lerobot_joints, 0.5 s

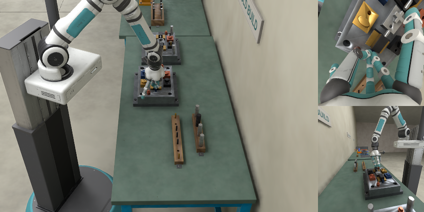R joints -45 40 114 36 25 6, 365 394 967, -11 24 -97, 99 13 -8, 0, tips 0 -8 146, 101 -33 138, 4 3 150, -8 5 146, -101 -33 138. Torso joints 846. Base. Camera 1019 -1078 2164, -30 71 -64, 92 40 1
{"j1.pos": -45.1, "j2.pos": 40.3, "j3.pos": 113.8, "j4.pos": 35.9, "j5.pos": 24.7, "j6.pos": 5.6, "grip.pos": 0, "thumb_x.pos": 0.0, "thumb_y.pos": -7.9, "thumb_z.pos": 145.9, "index_x.pos": 101.1, "index_y.pos": -32.9, "index_z.pos": 138.5, "middle_x.pos": 4.0, "middle_y.pos": 3.3, "middle_z.pos": 149.6, "ring_x.pos": -8.1, "ring_y.pos": 4.6, "ring_z.pos": 146.3, "little_x.pos": -101.4, "little_y.pos": -32.7, "little_z.pos": 138.1, "t1.pos": 846.1, "forward.pos": 0.0, "left.pos": 0.0, "turn_left.pos": 0.0}

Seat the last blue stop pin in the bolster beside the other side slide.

{"j1.pos": -45.0, "j2.pos": 40.5, "j3.pos": 113.7, "j4.pos": 35.6, "j5.pos": 24.8, "j6.pos": 5.8, "grip.pos": 0, "thumb_x.pos": 0.0, "thumb_y.pos": -5.5, "thumb_z.pos": 144.0, "index_x.pos": 100.6, "index_y.pos": -32.6, "index_z.pos": 138.6, "middle_x.pos": 1.0, "middle_y.pos": 4.4, "middle_z.pos": 147.6, "ring_x.pos": -4.5, "ring_y.pos": 3.9, "ring_z.pos": 145.2, "little_x.pos": -101.5, "little_y.pos": -32.6, "little_z.pos": 138.0, "t1.pos": 846.2, "forward.pos": 0.1, "left.pos": 0.0, "turn_left.pos": 0.0}
